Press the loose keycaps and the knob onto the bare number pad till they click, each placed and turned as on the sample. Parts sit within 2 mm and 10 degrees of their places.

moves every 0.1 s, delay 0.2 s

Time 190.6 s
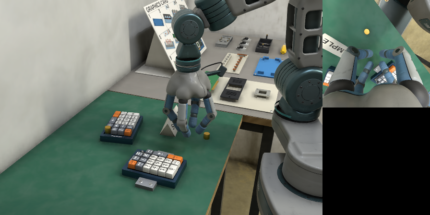C527 R520617449506600497464499407031t500475657i525500657m500525657r475500657e579521450

R521511519502500503500
R513513512
R507511506501500501500
R502507502
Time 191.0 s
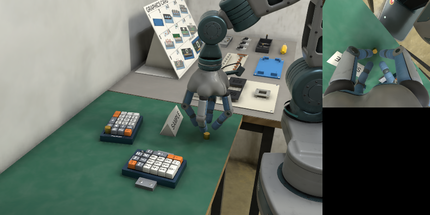C527 R531621459501600499464500407031t500475657i525500657m500525657r475500657e592521450

hold
R500500500
hold
R500501500
R500509500t500503499i495500498m500495498r505500498
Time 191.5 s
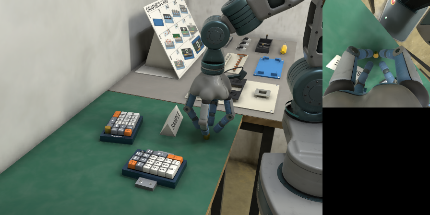C527 R532623460500600500464500407031t500475657i525500657m500525657r475500657e593521450

R500517500t500504500i496500500m500496500r504500500
R499514500t500501500i499500500m500499500r501500500
R499507500t500503499i496500499m500496499r504500499
R500503500t500504501i497500501m500497501r503500501
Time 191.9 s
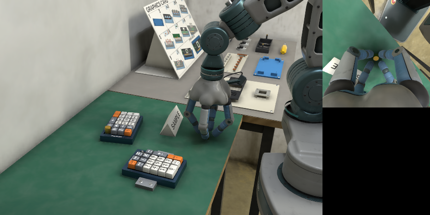C527 R532627460500600500464500407027t500477657i522500656m500522656r477500656e590521450

Rt500504501
Rt500503501i498500501m500498501r502500501
Rt500504499i496500500m500496500r504500500
Rt500504498i495500498m500495498r505500498
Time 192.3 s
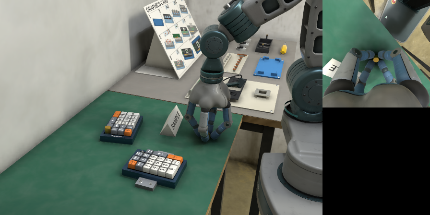C527 R532629460500600500464500407020t500481658i519500657m500519657r480500657e589521450

Rt500502500i497500500m500497500r503500500
Rt500502499i497500498m500497498r503500498
Rt500505498i493500497m500492497r508500497
R500498500t500508496i489500494m500489494r511500494
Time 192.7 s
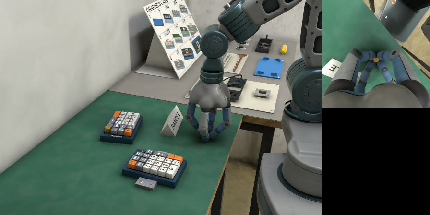C527 R532629460500600500464500407014t500483657i516500657m500517657r483500657e589521450

R498491499i490500495
R495483497
R487476492t500506497
R477474486
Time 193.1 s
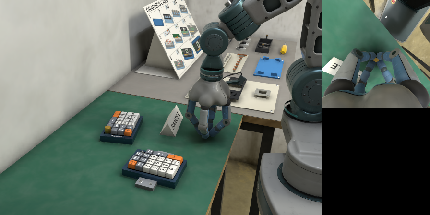C527 R531627460500600500464500407011t500485656i515500656m500515656r485500656e590521450

R465482479500500500500
R456491473
R452497470
R452499470
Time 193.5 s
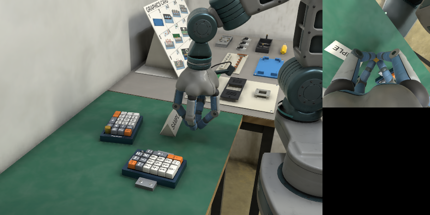C527 R520618452500600500464500407011t500485656i515500656m500515656r485500656e587521450

R454501472
R458502475
R465503479
R473504483e473507493
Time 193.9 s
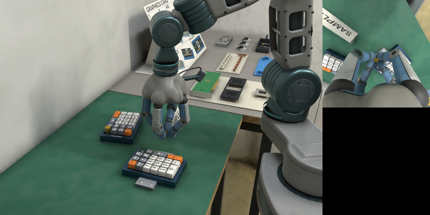C527 R502617441501600500464500407011t500485656i515500656m500515656r485500656e567522448

R481507488e481507495
R489508493e489505497
R495505497
hold
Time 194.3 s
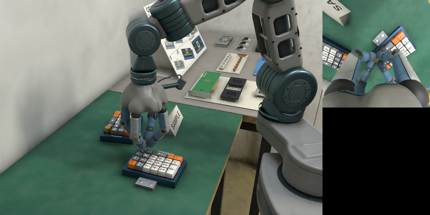C527 R489620433501600500464500407011t500485656i515500656m500515656r485500656e554525445

hold
R500502500t500505498i493500497m500493497r507500497
R500503500t500502499i498500499m500498499r502500499
Rt500499500i501500500m500501500r499500500
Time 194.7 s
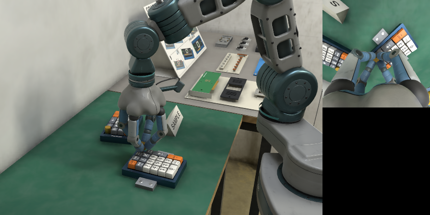C527 R488621433500600500464500407011t500485656i515500656m500515656r485500656e553525445

Rt500497500i503500500m500503500r497500500
Rt500496500i504500500m500504500r496500500
R501498500500500499500t500500499i500500499m500500499r500500499
R505493498498500496500t500493500i507500500m500507500r493500500
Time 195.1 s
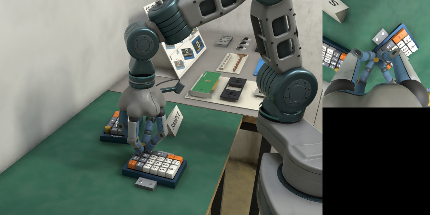C527 R488621433500600500464500407015t500483657i517500656m500517657r483500657e553526445

R509490496497500492500t500493501i507500501m500507501
R511494496496500490500t500493501r493500501
R509499496496500490500t500496501i504500501m500504501r496500501
R505502498497500493500
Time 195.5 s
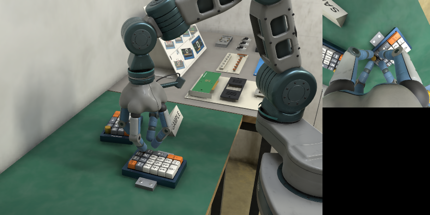C527 R491618432508600497464500407028t500476657i523500657m500523657r477500656e552525445

R501503500i502500500
R500505501m500501500
R499506501i501500500r499500500
R498508501
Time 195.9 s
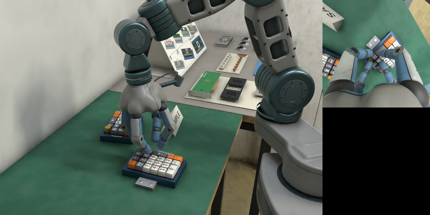C527 R493619431516599494464500407033t500474657i526500657m500526657r474500657e548527446

R498511501
R499510501r494500503
Rr490500505
Rr488500507
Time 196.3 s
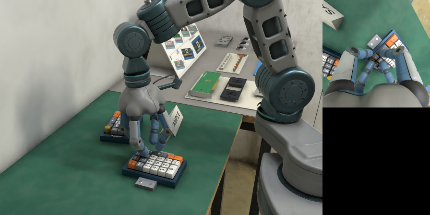C527 R492621431514599494464499407034t500474658i526500657m500526657r481500653e547527446

Rr486500507
R502505499t500494500i506500500m500506500r477500508
R502499499t500482500i518500500m500518500r461500506
R501490499500500500500t500473500i527500500m500527500r445500503
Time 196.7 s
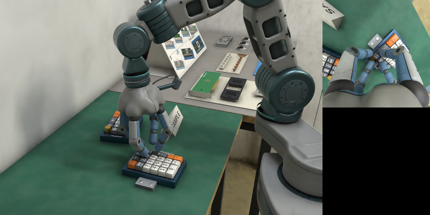C527 R492621431514599494464499407034t500474658i526500657m500526657r481500653e547527446

R498478498501500502500i523500500m500523500r443500500
R498468494502500503500r479500498
R496464487502500505500r506500499
R492467481502500506500r517500501
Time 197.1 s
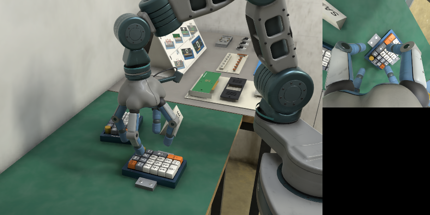C527 R492614431513599495464500407084t500448658i551500658m500551658r430500658e550526446

R490479478503500506500r514500501
R490492476503500506500
R492499480502500504500
R494501487501500503500
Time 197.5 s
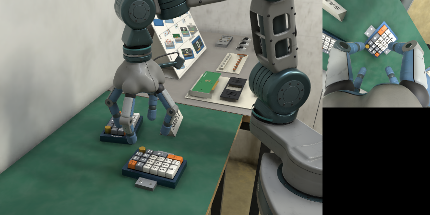C527 R488603423504600499464500407089t500446658i554500657m500554658r443500658e554523443

R497501493
hold
hold
hold
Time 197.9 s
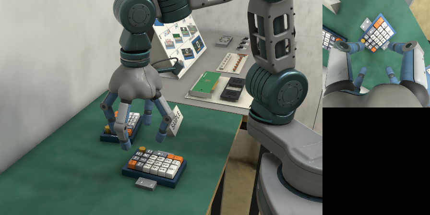C527 R486603417500600500464500407089t500446658i554500657m500554658r445500658e553523441

hold
hold
hold
hold
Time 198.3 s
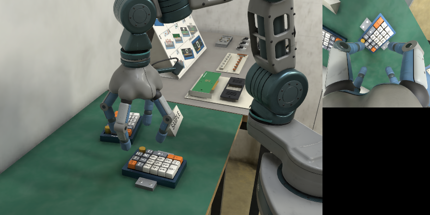C527 R486603417500600500464500407089t500446658i554500657m500554658r445500658e553523441

hold
hold
hold
hold
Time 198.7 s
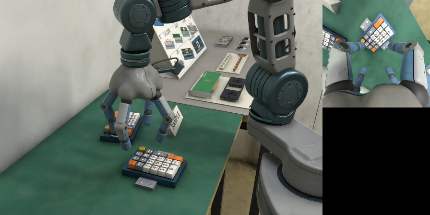C527 R486603418500600500464500407089t500446658i554500657m500554658r445500658e553523441

done
